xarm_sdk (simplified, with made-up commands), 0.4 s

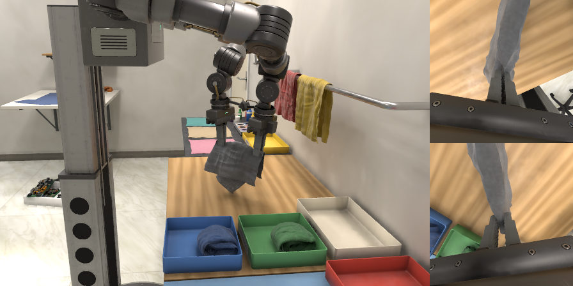R 459 -32 181, -9 7 -99, 60 80 0, 12. L 342 55 189, 5 -4 -100, -60 -80 0, 3. Base. Camera 300 -1165 537, 1 96 -28, 100 -1 1
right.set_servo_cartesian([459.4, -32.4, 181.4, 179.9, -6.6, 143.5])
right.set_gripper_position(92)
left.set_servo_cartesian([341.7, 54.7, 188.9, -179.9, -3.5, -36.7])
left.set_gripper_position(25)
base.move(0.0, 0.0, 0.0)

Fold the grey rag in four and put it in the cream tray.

right.set_servo_cartesian([456.6, -39.0, 188.6, 179.9, -13.1, 139.7])
right.set_gripper_position(47)
left.set_servo_cartesian([345.9, 55.4, 215.8, -179.8, 0.1, -40.7])
left.set_gripper_position(0)
